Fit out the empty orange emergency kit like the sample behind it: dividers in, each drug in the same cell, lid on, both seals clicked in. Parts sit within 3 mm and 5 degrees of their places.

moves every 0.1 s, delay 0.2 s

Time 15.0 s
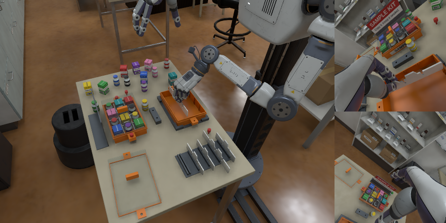C547 R495579404500600500410500457096t515488623i521606624m504606625r487607622l472604602e488548491 L515671428495600495588507547000t515460624i524448626m506446625r490457556l478458551e604645392

L501505499502500501500
L502506497503500502500
L501506498
L500506499
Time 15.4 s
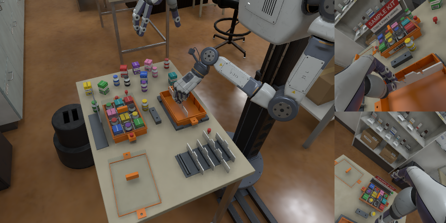C547 R495579404500600500410500457096t515488623i521606624m504606625r487607622l472604602e488548491 L515673427493600498588507547000t515460624i524448626m506446625r490457556l478458551e606645392

L500506500
L500506500
L500506500
L500506500
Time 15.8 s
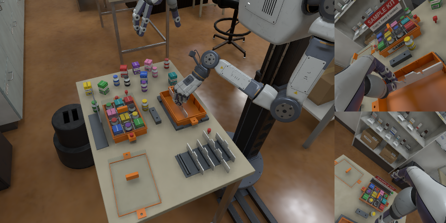C547 R495579404500600500410500457096t515488623i521606624m504606625r487607622l472604602e488548491 L515675427493600499588507548000t515460624i524448626m506446625r490457556l478458551e607645391

L500506500
L500506500
L500506500
L500506500
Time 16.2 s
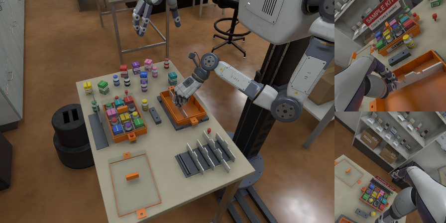C547 R495579404500600500410500457096t515488623i521606624m504606625r487607622l472604602e488548491 L515678427493600499588507547000t515460624i524448626m506446625r490457556l478458551e608645391

L500505500
L500505500
L500505500e499499496
Le499499496
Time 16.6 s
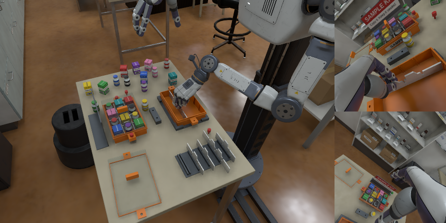C547 R495579404500600500410500457096t515488623i521606624m504606625r487607622l472604602e488548491 L515680427493600499588507547000t515460624i524448626m506446625r490457556l478458551e608645391

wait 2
Lt502489497i498507498m500505498
L500501499t500498500i500501500m500501500
L500500499t500502500i500498500m500498500
L500499500t500503500i500496500m500496500
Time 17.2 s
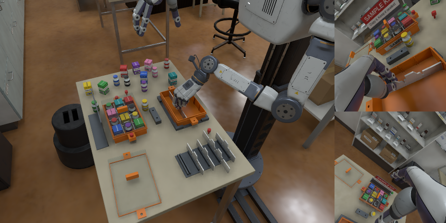C547 R495579404500600500410500457096t515488623i521606624m504606625r487607622l472604602e488548491 L515680427493600499588507547000t515461625i524448626m506446625r490457556l478458551e608645390

L500493500t500507499i499490499m500492499r500501501l500501501
L501485498t501511499i501484499m500491500r500501502l500500503
L507480488t501508499i500487498r500502506l500501504
L515481475500501499500t500503500i501494499r500501504l501502506
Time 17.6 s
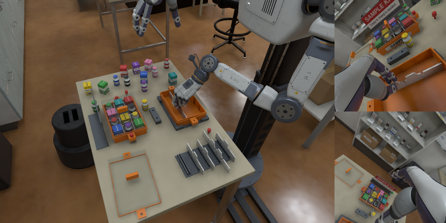C547 R495579404500600500410500457096t515488623i521606624m504606625r487607622l472604602e488548491 L515677427493600499588507548013t515468624i523441626m506439625r490458557l478458552e608645391

L524486459501502498500i500501500r500501507
L531491447501502498500r500501505l500501502e534489454
L535496440500503498500r500501503l500500502e540482447
L535498440500503498500r500500502e542476448
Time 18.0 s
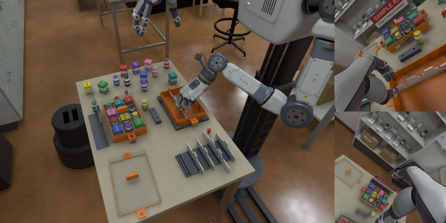C547 R495579404500600500410500457096t515488623i521606624m504606625r487607622l472604602e488548491 L524671412495600499589505546021t515471624i524435625m506436625r490460564l478460558e617643378

L535501440500503497500e545470449
L534502441500503497500e544463452
L534505441500503498500l501501501e544456454
L533507444501502498500
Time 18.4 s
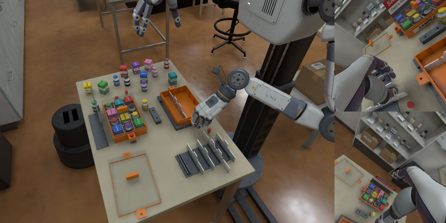C547 R495579404500600500410500457096t515488623i521606624m504606625r487607622l472604602e488548491 L538671387498600499591502542020t515471624i524436625m506436625r490460566l478460559e634631357

L526512456
L518514469500501499500
L509511485
L503504495
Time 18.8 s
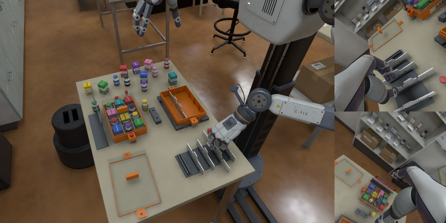C547 R495579404500600500410500457096t515488623i521606624m504606625r487607622l472604602e488548491 L549676369500600500592500539020t515471624i524436625m506436625r490460566l479461560e647615344

L500501500
hold
hold
L500504500t500495500i500504500m500505500
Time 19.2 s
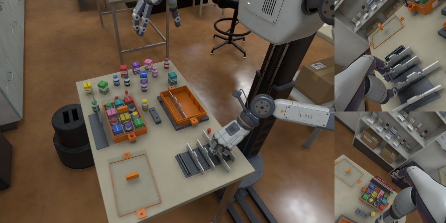C547 R495579404500600500410500457096t515488623i521606624m504606625r487607622l472604602e488548491 L550677367500600500592500539020t515471624i524436625m506436625r490460566l479461560e648614344

L500508500
L500511500t500495500i500504500m500505500
L500511500t500496500i500505500m500505500
L501507500t500496500m500505500
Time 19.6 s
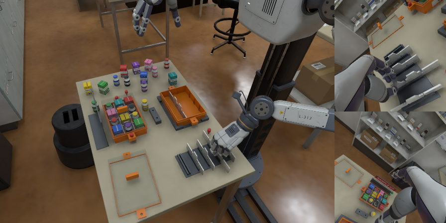C547 R495579404500600500410500457096t515488623i521606624m504606625r487607622l472604602e488548491 L550679367500600500592500539011t515466624i524440625m506440625r490460566l479461560e648615345

Lt500496500i500505500m500505500
Lt500496500i500505500m500505500
L500500500t500496500i500505500m500505500
Lt500499499i500501499m500501499
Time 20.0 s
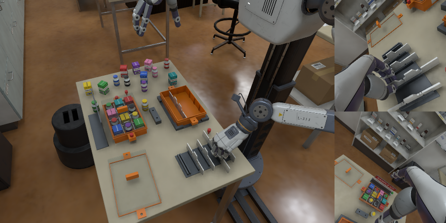C547 R495579404500600500410500457096t515488623i521606624m504606625r487607622l472604602e488548491 L550681367500600500592500539002t515462625i524445626m506446626r490460566l479461560e649616345

Lt501492497i499502498m500503497r500500499l500500499
Lt502485494i498505497m499506496r500500497l501500497
L500499500t502483493i498507497m499508496
L500490500t502484494r500500497l501499497
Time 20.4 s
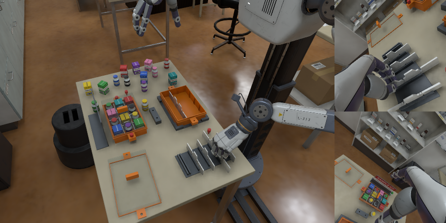C547 R495579404500600500410500457096t515488623i521606624m504606625r487607622l472604602e488548491 L550681367500600500592500539000t515461624i523446625m506447625r490460565l479461559e649616345

L499479502r500500497l501500497
L494472514
L489472528500500501500r500500497l500500498
L484476541e477527516
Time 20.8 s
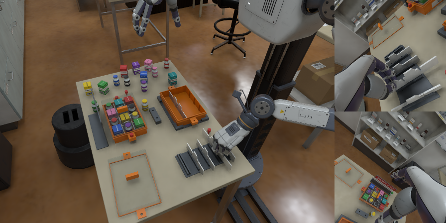C547 R495579404500600500410500457096t515488623i521606624m504606625r487607622l472604602e488548491 L549674369500600500592500539000t515460624i523446625m506447625r490460561l479461555e648615344

L481482547499500501500r500499497l500500498e471533524
L480487550499500501500e467537531
L480491551r500499498l500499498e467535536
L480493551500500501500e465532538
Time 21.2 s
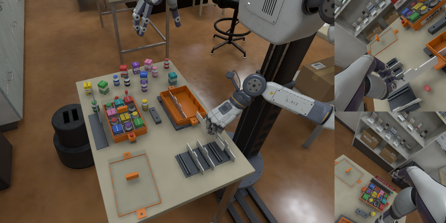C547 R495579404500600500410500457096t515488623i521606624m504606625r487607622l472604602e488548491 L542666387498600499592502539000t515460624i523446625m506447625r490459558l479461553e637628354

L480495551499500502500t501486494r500499498e466527540
L480497552e466524541
L480498552r499499499l500499499e467519542
L480501551500500501500e469515541
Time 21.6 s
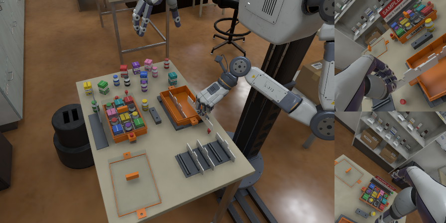C547 R495579404500600500410500457096t515488623i521606624m504606625r487607622l472604602e488548491 L534664408496600498592504539000t515460623i523446625m506447625r490458557l478460552e623640370

L481503550500500502500e472512540
L485508540e480508531
L489511529
L494509515
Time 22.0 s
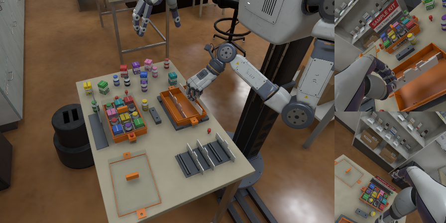C547 R495579404500600500410500457096t515488623i521606624m504606625r487607622l472604602e488549491 L527665428495600498592506540000t515460623i523446625m506447625r490458556l478459551e612645386

hold
hold
hold
hold
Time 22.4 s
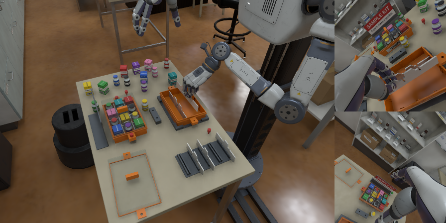C547 R495579404500600500410500457096t515488623i521606624m504606625r487607622l472604602e488548491 L525668432495600498592506539000t515460623i523446625m506447625r490458556l478459551e611645389

L500501500499501500500
L500502500499502500500
L500503500499503500500
L501504500499503500500
L501504500499503500500
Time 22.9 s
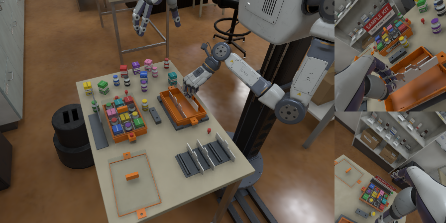C547 R495579404500600500410500457096t515488623i521606624m504606625r487607622l472604602e488548491 L525668432494600497592506538000t515460623i523446625m506447625r490458556l478459551e611645388

L500505500
L499505501
L499504502
L499503502
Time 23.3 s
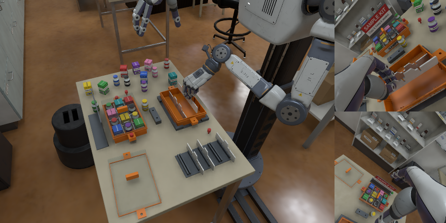C547 R495579404500600500410500457096t515488623i521606624m504606625r487607622l472604602e488549491 L526670432494600496594507535000t515460623i523446625m506447625r490458556l478459551e611645387

L500504501
L501505500
L501505499502500500500
L501505498503500501500
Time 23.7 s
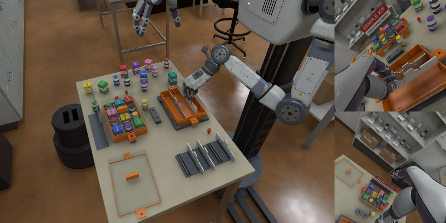C547 R495579404500600500410500457096t515488623i521606624m504606625r487607622l472604602e488548491 L525672432494600496594507535000t515460623i523446625m506447625r490458556l478459551e612645388

L501506498
L501506498
L500506499
L499506500
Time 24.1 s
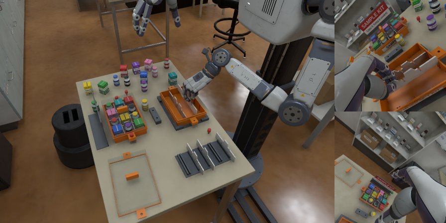C547 R495579404500600500410500457096t515488623i521606624m504606625r487607622l472604602e488549491 L526674432494600499594506535000t515460623i523446625m506447625r490458556l478459551e614645386

L500506500
L500506500
L500506500t500486495r500499499
L500506500
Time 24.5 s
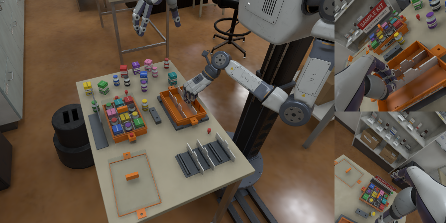C547 R495579404500600500410500457096t515488623i521606624m504606625r487607622l472604602e488548491 L526676432494600499594506535000t515460623i523446625m506447625r490458556l478459551e615645386

L500506500
L500506500
L500506500
L500506500
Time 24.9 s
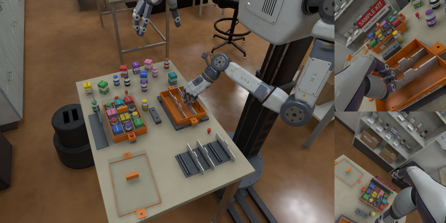C547 R495579404500600500410500457096t515488623i521606624m504606625r487607622l472604602e488548491 L526679432493600499594506535000t515460624i523446625m506447625r490457556l478459551e615645387

L500505500
hold
hold
hold
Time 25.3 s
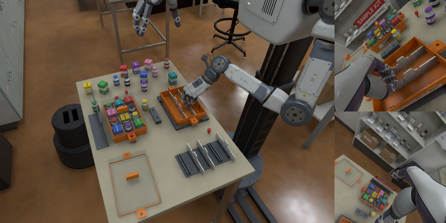C547 R495579404500600500410500457096t515488623i521606624m504606625r487607622l472604602e488548491 L526681432493600499594507535000t514460624i523447625m506447625r490457556l478459551e615645387

Lt500491497i499504499m500505498
L500501500t500499500i500501500m500501500
L500500500t500502500i500498500m500498500
L500499500t500504500i500496500m500496500e498499497
L500493500t500508500i501491501m500490500r500501501l500501501
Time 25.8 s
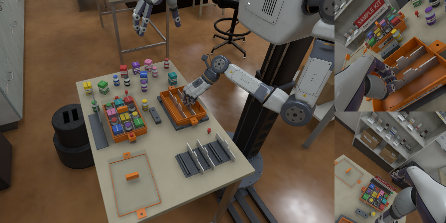C547 R495579404500600500410500457096t515488623i521606624m504606625r487607622l472604602e488549491 L526681432493600499594507535000t515462624i523446625m506447625r490457556l478459551e615645387

L501485498t500509500i500491500m500490500r500501502l501502503
L506480490t500506500i500494500m500493500r500500505l500501504
L513481478500499499500r500501504
L522486463r500501507l501501505e522492470
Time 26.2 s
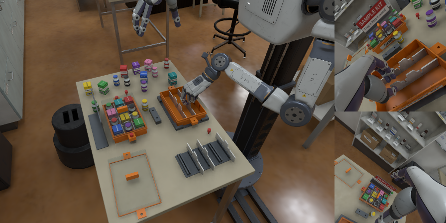C547 R495579404500600500410500457096t515488623i521606624m504606625r487607622l472604602e488548491 L526676430493600499594507535019t514470624i523437625m506436625r490458558l478460553e615644385

L529491453501499498500l501501504e531486459
L532495446501499498500r500501504l501501504e537480454
L533497445500498498500r500500502e539474455
L533500444500498498500e540468455
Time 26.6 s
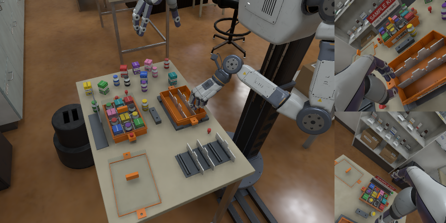C547 R495579404500600500410500457096t515488623i521606624m504606625r487607622l472604602e488548491 L537671413495600500593504536020t514471624i523436625m506436625r490459565l479461558e627639370

L533502446500498497500e540462456
L533505446e539457458
L530507449500499498500e534454463
L524512459
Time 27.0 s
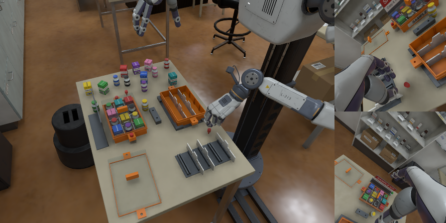C547 R495579404500600500410500457096t515488623i521606624m504606625r487607622l472604602e488548491 L550672390498600500592502538020t514471624i523436625m506436625r490459566l479461559e643624352

L516514472500499499500
L508511487
L503504495
hold
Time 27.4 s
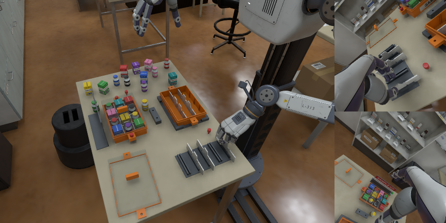C547 R495579404500600500410500457096t515488623i521606624m504606625r487607622l472604602e488548491 L558677377500600500592500539020t514471624i523436625m506436625r490459566l479461559e651613344

hold
hold
L500504501t501496500i500504500m500504500
L500508501
L500511501i500504500m500504500
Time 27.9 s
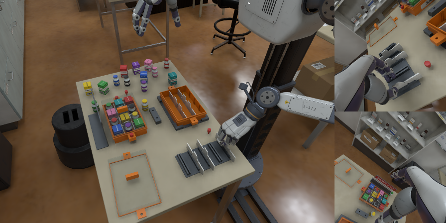C547 R495579404500600500410500457096t515488623i521606624m504606625r487607622l472604602e488548491 L558677377500600500592500539020t514471624i523436625m506436625r490459566l479461559e651613344

L500511500t500497500i500504500m500505500
L500508500i500504500
Lt500497500i500504500m500505500
Li500505500m500505500
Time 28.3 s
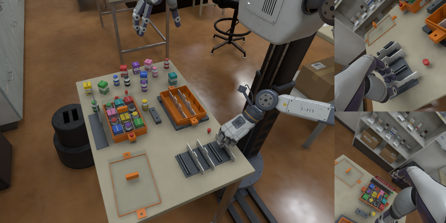C547 R495579404500600500410500457096t515488623i521606624m504606625r487607622l472604602e488548491 L558681377500600500592500539010t515466624i523441625m506442625r490459566l479461559e651614346

Lt500497500i500505500m500505500
Lt500497501i500505500m500504500
Lm500503500
Lt500496499i499502499m500502499
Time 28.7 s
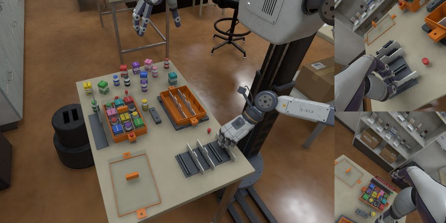C547 R495579404500600500410500457096t515488623i521606624m504606625r487607622l472604602e488548491 L558681377500600500592500539002t515464624i524447626m506447625r490459566l479461559e651614346

L500499500t501489496i499504498m499505497r500500497l500499498
L500490500t502483492i498507496m499507495l501500497
L498479502500502500500t502485494r500500497l501500497
L491473513500507500500t502484494i498509497m500509496r500500497l501499497
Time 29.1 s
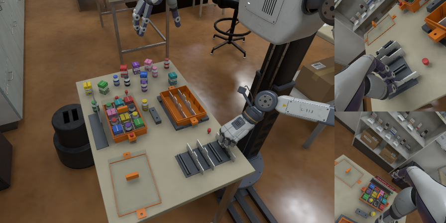C547 R495579404500600500410500457096t515488623i521606624m504606625r487607622l472604602e488548491 L558681377500600500592500539000t515462624i523448625m506448625r490459564l479461558e651614345

L484473525501513501500l501499497
L478479534501520501500r500500497
L475485537500526501500r500499497l500500498e469510496
L474490539500529501500
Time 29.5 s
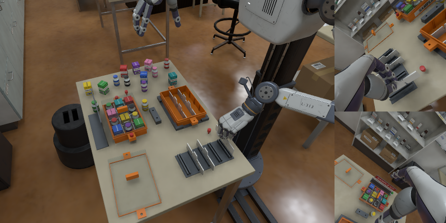C547 R495579404500600500410500457096t515488623i521606624m504606625r487607622l472604602e488548491 L554670384499600500596501528000t515462624i524449625m507449625r490459561l479460555e645616344

L473491539501529501500t501483494r500499497l500500498
L474493539502529501500
L474494539501529502500
L474496539501529502500r500499499l500499499
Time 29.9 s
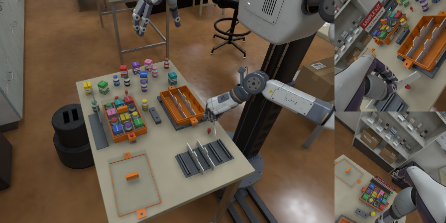C547 R495579404500600500410500457096t515488623i521606624m504606625r487607622l472604602e488548491 L543666400498600501599502488000t515462624i524449625m507449625r490458558l479460552e630620343

L473497539501529501500
L473498539501529501500
L474498539501529501500
L474499539501529501500
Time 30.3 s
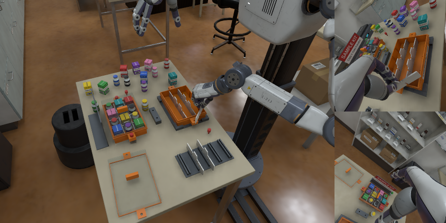C547 R495579404500600500410500457096t515488623i521606624m504606625r487607622l472604602e488548491 L533665416497600503586504449000t515462624i524449625m507449625r490458557l479459551e611622345

L474500539501528501500
L472502541502528502500
L472503542502526502500
L476508535501517501500
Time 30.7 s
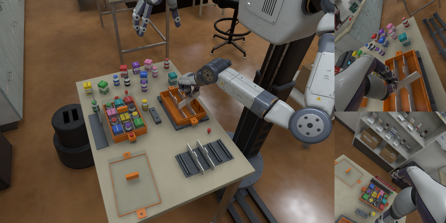C547 R495579404500600500410500457096t515488623i521606624m504606625r487607622l472604602e488548491 L522665433497600505559505419000t515462624i524449625m507449625r490458556l479459551e589621351

L483511526500509500500
L492509514
L497503505
hold
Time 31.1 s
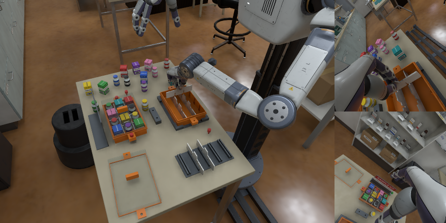C547 R495579404500600500410500457096t515488623i521606624m504606625r487607622l472604602e488548491 L513668446498600506539506408000t515462624i524449625m507449625r490458556l479459551e577621361

hold
hold
L499501500501500499500
L498502501501500497500t502483494i498507497r499499499l500499500
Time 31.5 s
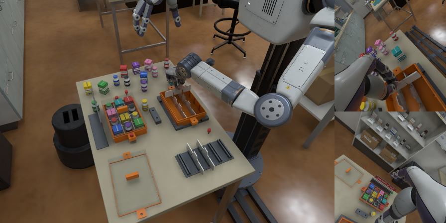C547 R495579404500600500410500457096t515488623i521606624m504606625r487607622l472604602e488548491 L513668446498600506539507408000t515462624i524449625m507449625r490458556l479459551e577621361

L498503501501500496500
L499505500
L500506499
L499505499
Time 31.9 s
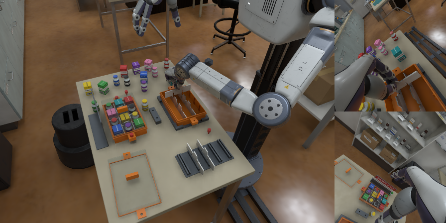C547 R495579404500600500410500457096t515488623i521606624m504606625r487607622l472604602e488548491 L513669447501600507539506408000t516462624i524449625m507449625r490457556l478458551e576621362

L498503499
L499504500
L500505501499500501500
L502505501498500503500
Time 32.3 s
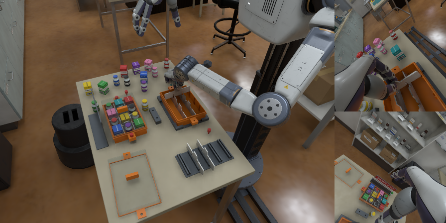C547 R495579404500600500410500457096t515488623i521606624m504606625r487607622l472604602e488548491 L512671446502600508539506408000t516462624i524449625m507449625r490457556l478458551e576622362

L503505501498500504500
L503505501499500503500
L502506500
L500506500
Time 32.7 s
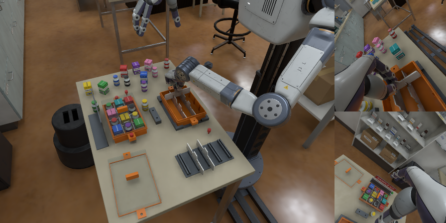C547 R495579404500600500410500457096t515488623i521606624m504606625r487607622l472604602e488548491 L513673447498600505539506408000t516462624i524449625m507449625r490457556l478458551e578623362

L500507500
L500506500
L500506500
L500506500
